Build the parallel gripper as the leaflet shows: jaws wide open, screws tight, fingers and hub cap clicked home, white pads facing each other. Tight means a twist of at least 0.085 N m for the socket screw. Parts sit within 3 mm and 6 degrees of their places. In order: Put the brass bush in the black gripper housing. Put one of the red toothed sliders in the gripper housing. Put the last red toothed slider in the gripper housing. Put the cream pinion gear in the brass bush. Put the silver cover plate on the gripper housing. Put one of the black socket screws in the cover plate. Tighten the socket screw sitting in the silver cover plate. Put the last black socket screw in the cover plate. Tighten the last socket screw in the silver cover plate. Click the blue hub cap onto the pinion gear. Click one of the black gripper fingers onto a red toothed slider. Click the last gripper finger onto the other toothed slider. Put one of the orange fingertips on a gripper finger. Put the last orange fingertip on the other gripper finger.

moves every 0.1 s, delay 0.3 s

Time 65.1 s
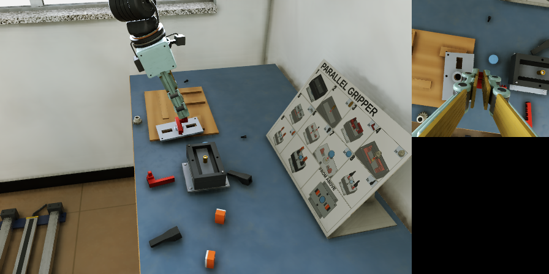C537 R483647470531595507520501402009e398477411

R513508477
R506509489
R502505497
hold
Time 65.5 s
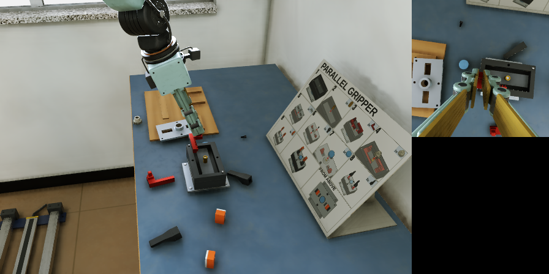C537 R492648452533594508519501402009e404477403

hold
hold
R501504499500500498500
R500507498501500496500
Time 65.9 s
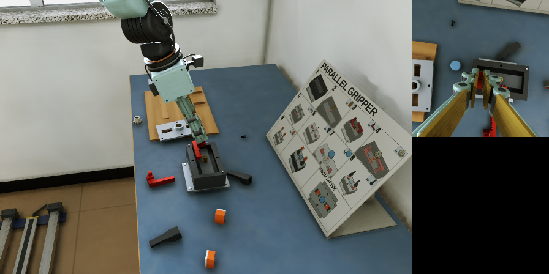C537 R493650451534594506518500402009e404478404

R499508499
R499507500
R500508501
R499507501
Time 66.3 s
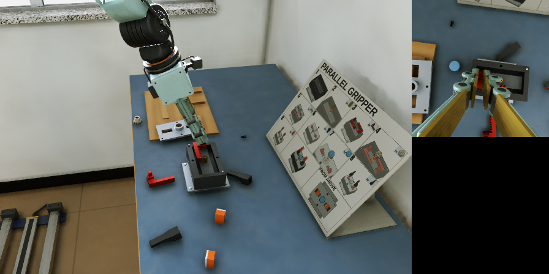C537 R493652450536593507518500402009e405478404

R499504501
R499505501
hold
R500501500
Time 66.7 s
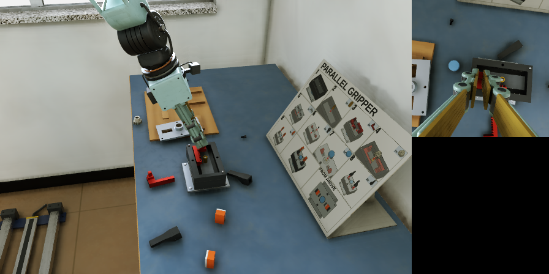C537 R493655450537593507518500402009e406480406

hold
hold
R500501500500500500510
R500501500500499500508
